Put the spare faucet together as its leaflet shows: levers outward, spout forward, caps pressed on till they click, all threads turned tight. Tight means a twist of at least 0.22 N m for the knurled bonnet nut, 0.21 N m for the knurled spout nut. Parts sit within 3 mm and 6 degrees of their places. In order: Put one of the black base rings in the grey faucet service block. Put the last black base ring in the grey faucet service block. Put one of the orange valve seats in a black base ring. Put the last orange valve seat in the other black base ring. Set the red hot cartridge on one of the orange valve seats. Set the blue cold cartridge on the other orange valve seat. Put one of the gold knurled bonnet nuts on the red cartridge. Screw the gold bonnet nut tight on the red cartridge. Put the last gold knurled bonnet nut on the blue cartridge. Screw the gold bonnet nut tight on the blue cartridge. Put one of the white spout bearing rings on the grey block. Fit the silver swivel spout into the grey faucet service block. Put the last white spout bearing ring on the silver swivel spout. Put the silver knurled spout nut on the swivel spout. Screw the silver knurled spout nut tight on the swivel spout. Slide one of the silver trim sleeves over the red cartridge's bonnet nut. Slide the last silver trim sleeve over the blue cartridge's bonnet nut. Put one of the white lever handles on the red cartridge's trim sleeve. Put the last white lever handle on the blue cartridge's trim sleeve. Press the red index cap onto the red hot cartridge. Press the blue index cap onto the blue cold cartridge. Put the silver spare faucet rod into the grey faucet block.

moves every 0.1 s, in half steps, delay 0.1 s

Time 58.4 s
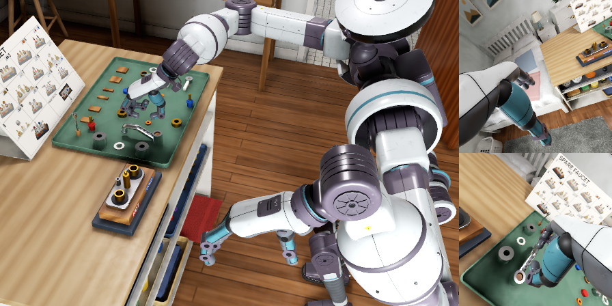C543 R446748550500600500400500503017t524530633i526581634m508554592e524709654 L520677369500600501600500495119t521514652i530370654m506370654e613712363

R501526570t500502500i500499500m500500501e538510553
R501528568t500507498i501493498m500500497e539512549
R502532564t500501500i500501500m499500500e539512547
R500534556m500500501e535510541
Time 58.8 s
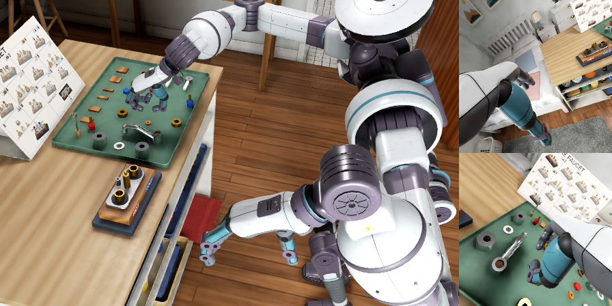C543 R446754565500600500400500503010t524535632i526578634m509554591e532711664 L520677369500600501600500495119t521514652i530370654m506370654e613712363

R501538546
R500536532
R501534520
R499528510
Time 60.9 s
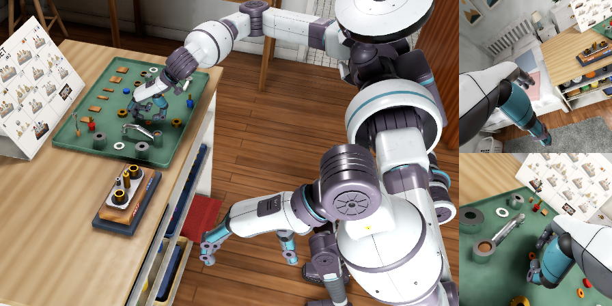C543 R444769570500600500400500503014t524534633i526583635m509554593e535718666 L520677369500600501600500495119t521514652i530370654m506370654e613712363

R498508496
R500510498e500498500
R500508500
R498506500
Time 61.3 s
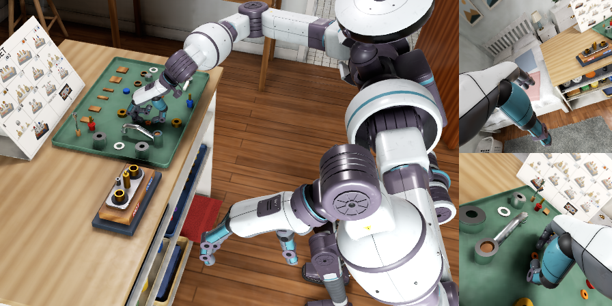C543 R444771569500600500400500503014t524534633i526583635m509554593e535718665 L520677369500600501600500495119t521514652i530370654m506370654e613712363

R500506500
R500504500
R500504500
hold
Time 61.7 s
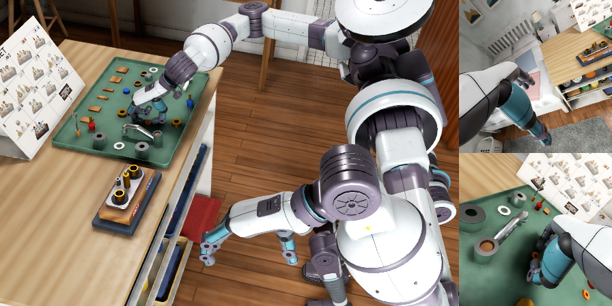C543 R444772569500600500400500503014t524534633i526583635m509554593e535719665 L520677369500600501600500495119t521514652i530370654m506370654e613712363

R500504500
hold
R500504500
hold
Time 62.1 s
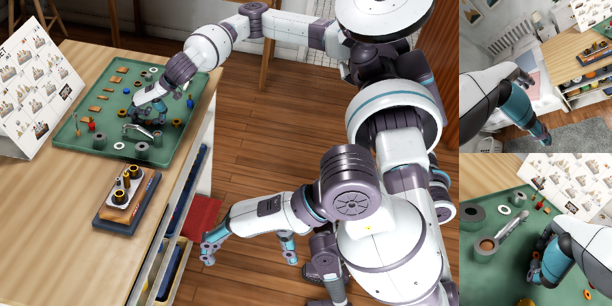C543 R444772569499600500400499503014t524534633i526583635m509554593e535719665 L520677369500600501600500495119t521514652i530370654m506370654e613712363

R500504498
hold
R500500500i500500501
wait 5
R502500500t500501500i500499501
R502498498t500505500i500496500
Ri501495500
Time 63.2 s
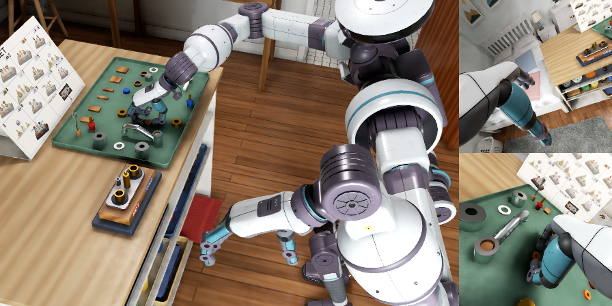C543 R444772569500600500400500503014t524534633i526582636m509554593e535719665 L520677369500600501600500495119t521514652i530370654m506370654e613712363

R500498500i501495500
Rt500502500i501495500
Ri500495500
Rt500501500i500495500
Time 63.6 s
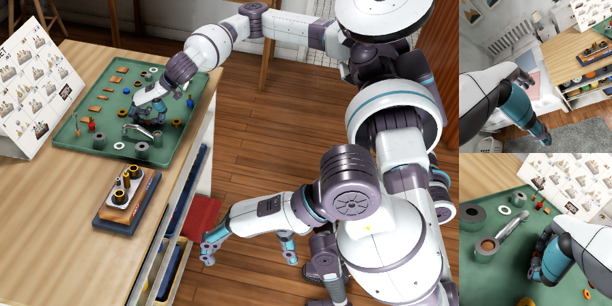C543 R444772569500600500400500503006t524539633i527576636m509554593e535719665 L520677369500600501600500495119t521514652i530370654m506370654e613712363

Rt499503500i500495500
Rt500504500i501495500
Rt500501499i500499499
Rt501503498i501497497m500500496
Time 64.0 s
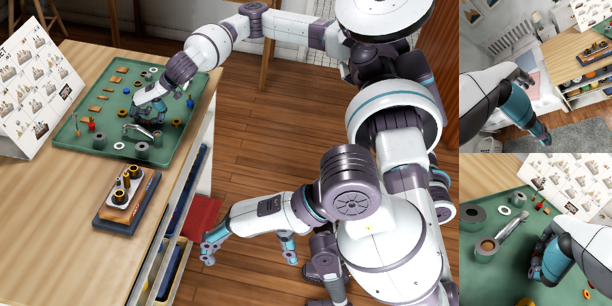C543 R444772569500600500400500503003t524540634i527572637m509554593e535719665 L520677369500600501600500495119t521514652i530370654m506370654e613712363

hold
R500500500t500505498i501494498
R500490500t500507498i501493498m500500496
R500476498i501493497m500500496
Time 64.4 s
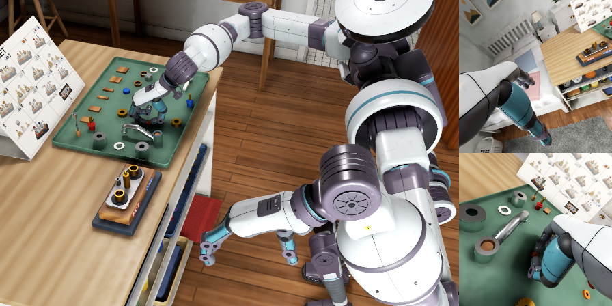C543 R444772569500600500400500503003t524540633i527572636m509554589e535719665 L520677369500600501600500495119t521514652i530370654m506370654e613712363

R498460496t500508497i501492496m500500496
R499446492502502500500t501509496m500500496
R499432480i502491496m500500496e479468485
R499424462500500500500e472460476
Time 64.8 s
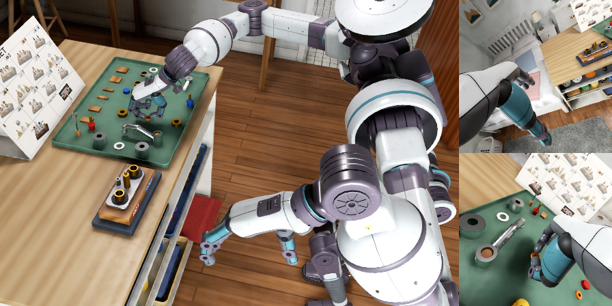C543 R444762568499600500400499504003t525540634i527572636m509555584e533714664 L520677370500600501600500495119t521514652i530370654m506370654e613712363

R496422444m500500497
R495428431
R494438419m500501497
R494448411e451470428
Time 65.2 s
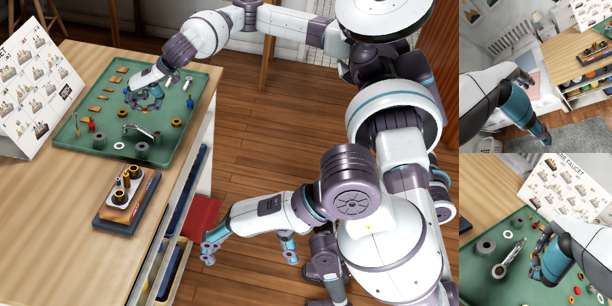C543 R443746555499600500400499504003t525540634i527572636m509555580e524708653 L520677369500600501600500495119t521514652i530370654m506370654e613712363

R492456407e451470422
R494460405e453472419
R495470403
R493474401
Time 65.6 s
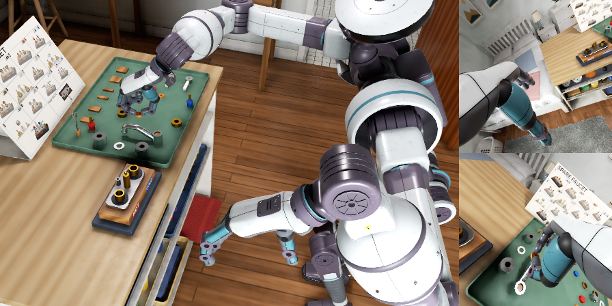C543 R442737535500600500400500504003t525540634i527572636m509556579e514702636 L520677369500600501600500495119t521514652i530370654m506370654e613712363

R493480399e464486407
R495484397e468482408
R495490397e472484406
R495496397e477490404
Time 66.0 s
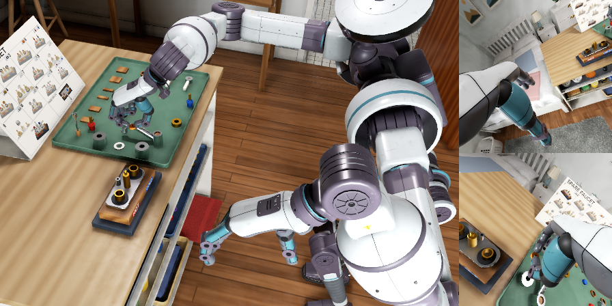C543 R440733513500600500400500504003t525540634i527572636m509556578e507699616 L520677369500600501600500495119t521514652i530370654m506370654e613712363

R493498397502500502500e481490400
R493506399e486496405
R493512399e491502403
R495520401e494504405
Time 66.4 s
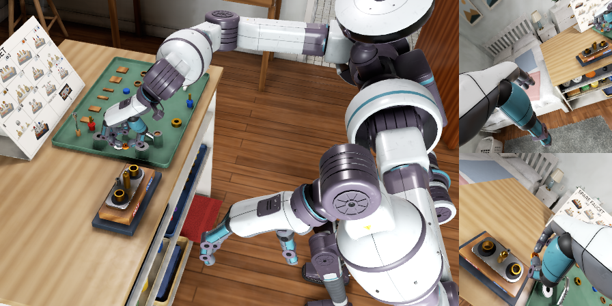C543 R439733491500600502400500504003t525540634i527572636m509556578e503698595 L520677369500600501600500495119t521514652i530370654m506370654e613712363

R494532405e498500410
R496542416e501482424
R496548438498500502500e502466446
R497550462e502480468
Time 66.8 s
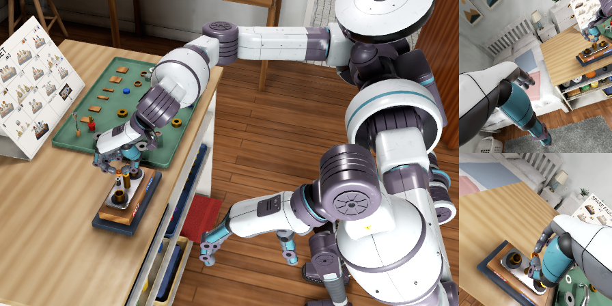C543 R438741472500600502400500504003t525540634i527572636m509556578e504694578 L520677369500600501600500495119t521514652i530370654m506370654e613712363

R497544484e501504486
R498534496
R498520502
R500508502
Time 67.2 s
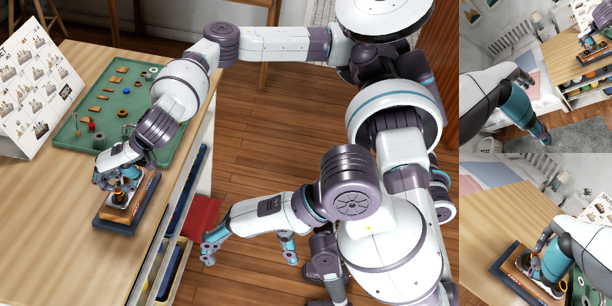C543 R437749468500600501400500504003t525540634i527572636m509556578e504696576 L520677369500600501600500495119t521514652i530370654m506370654e613712363

hold
hold
hold
R500500502
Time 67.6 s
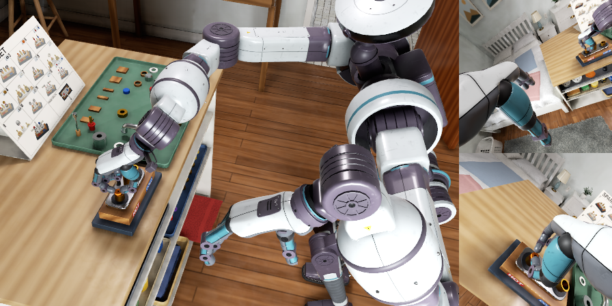C543 R437749468500600501400500504003t525540634i527572636m509556578e504696576 L520677369500600501600500495119t521514652i530370654m506370654e613712363

R500502502
R500502502
R500502500
R500502500
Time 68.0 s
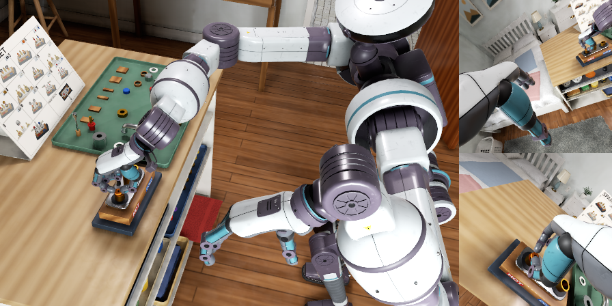C543 R437750469500600501400500504003t525540634i527572636m509556578e504696576 L520677369500600501600500495119t521514652i530370654m506370654e613712363

R500504500
hold
R500502500
R500504500
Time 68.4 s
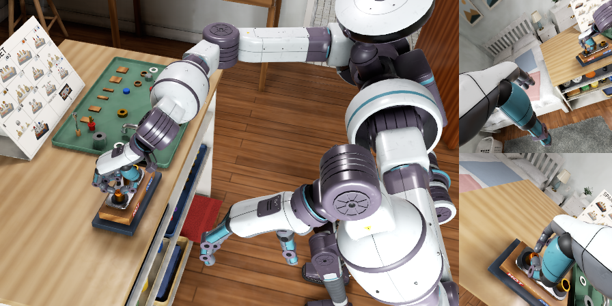C543 R437750469500600501400500504003t525540634i527572636m509556578e504696576 L520677369500600501600500495119t521514652i530370654m506370654e613712363

hold
R500506500
hold
R500500500
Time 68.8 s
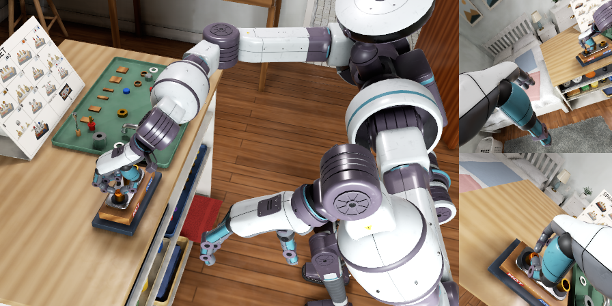C543 R437750469499600501400499504003t525540634i527572636m509556578e504697576 L520677369500600501600500495119t521514652i530370654m506370654e613712363

hold
hold
hold
hold
hold
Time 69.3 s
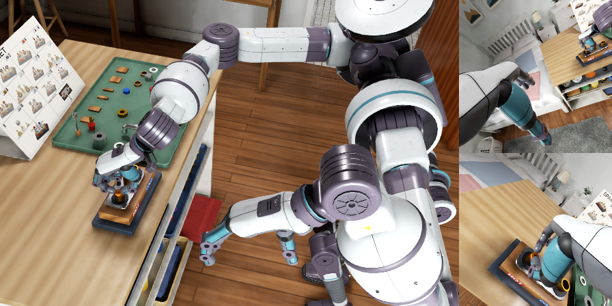C543 R437750469500600501400500504003t525540634i527572636m509556578e504697576 L520677369500600501600500495119t521514652i530370654m506370654e613712363

hold
R502500500
R504500500
R504500500
hold
R502500500
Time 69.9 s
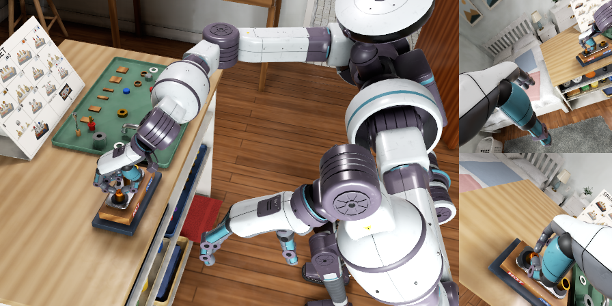C543 R438750469499600501400499504003t525540634i527572636m509556578e504697577 L520677369500600501600500495119t521514652i530370654m506370654e613712363

R502502500
R504502500
hold
R502502498
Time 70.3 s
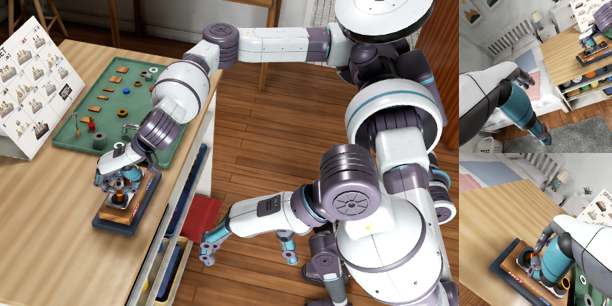C543 R438750469500600501400499504003t525540634i527572637m509556578e504697577 L520677369500600501600500495119t521514652i530370654m506370654e613712363

hold
hold
Ri501490494
hold
hold
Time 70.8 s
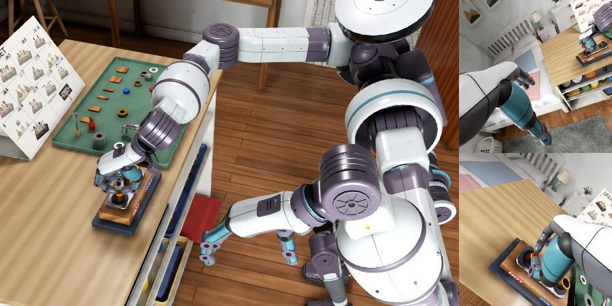C543 R438751469500600501400499504003t525540634i527572637m509556578e504697577 L520677369500600501600500495119t521514652i530370654m506370654e613712363

R500502500
R500504500
hold
hold
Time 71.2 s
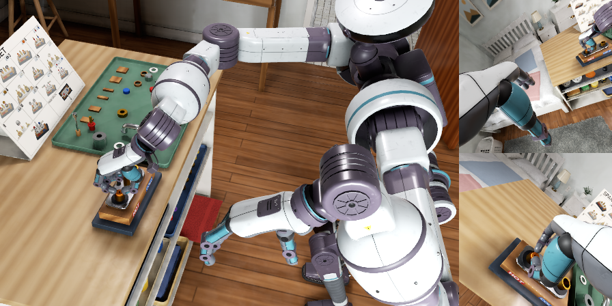C543 R438751469499600501400499504003t525540634i527572636m509556578e504697577 L520677369500600501600500495119t521514652i530370654m506370654e613712363

Rt500504499i501495498
Rt500501500i500500501
Rt500499500i500501500
hold
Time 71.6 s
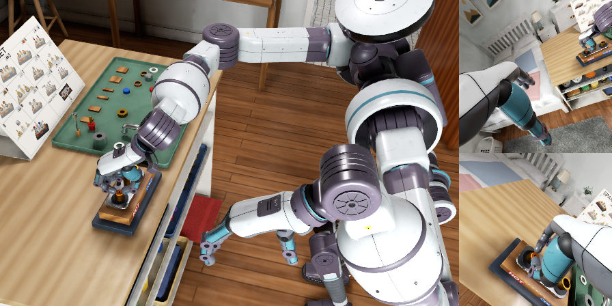C543 R438751469499600501400499504003t525540634i527572636m509556578e504697577 L520677369500600501600500495119t521514652i530370654m506370654e613712363

Rt500498500i500502500
Rt500498500i500502500
Rt500495499i499507500m500500501
Rt500492501i498513500m500499507
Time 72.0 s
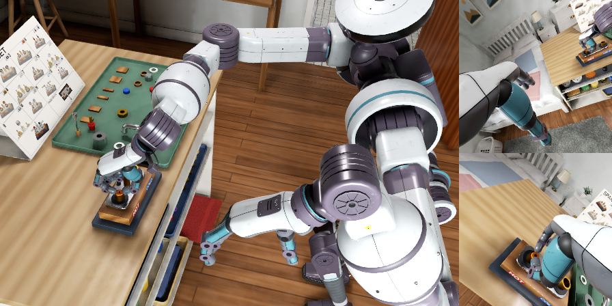C543 R438751469500600501400499504006t525538634i527573636m509556578e504697577 L520677369500600501600500495119t521514652i530370654m506370654e613712363

Rt500494500i498513500m500498509
Rt500498500i499507500m500498509
Rt500502499i500500499m500500507
Ri501497500m500501505
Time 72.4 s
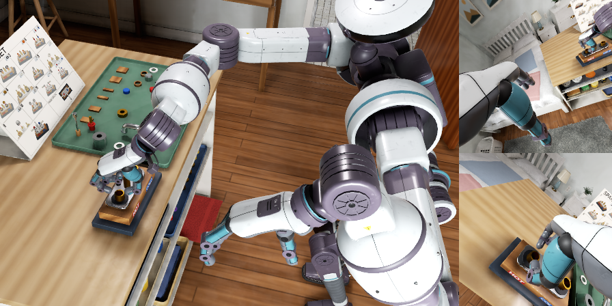C543 R438751469500600501400500504017t525532634i525586636m509553588e504697577 L520677369500600501600500495119t521514652i530370654m506370654e613712363

Rm500501504
Ri500498500
R500492500
R500478502
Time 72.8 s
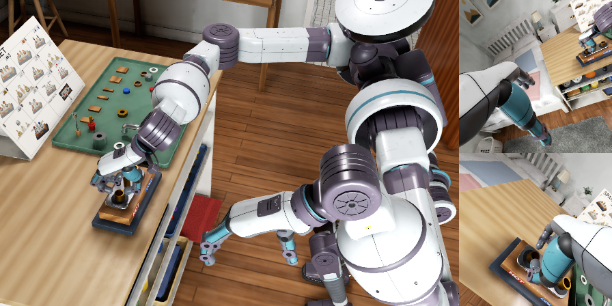C543 R438751469500600501400500504014t524534633i526583635m509554593e504697577 L520677369500600501600500495119t521514652i530370654m506370654e613712363

R499462508
R503448520
R505440538e498464536
R506438563e498464560
